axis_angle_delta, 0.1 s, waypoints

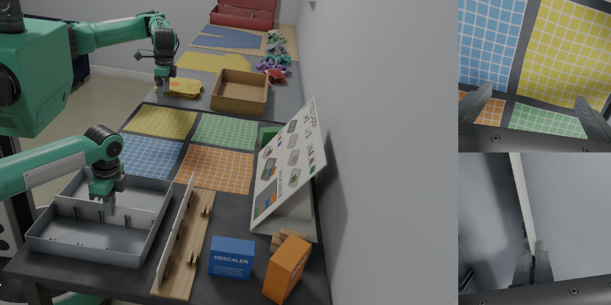R 428 -347 855, 1 0 -100, 9 100 0, 3. L 468 178 966, 0 0 -100, 0 100 0, 110. Base. Camera 703 -1055 1523, 2 84 -53, 99 4 11

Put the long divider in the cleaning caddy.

right position: -0.1 0.1 -0.1; rotation: 0.59 0.28 -0.76 0.3; gripper: 2.0
left position: 0.0 0.0 0.0; rotation: -0.54 -0.84 0.01 0.1
base: 0.0 0.0 0.0
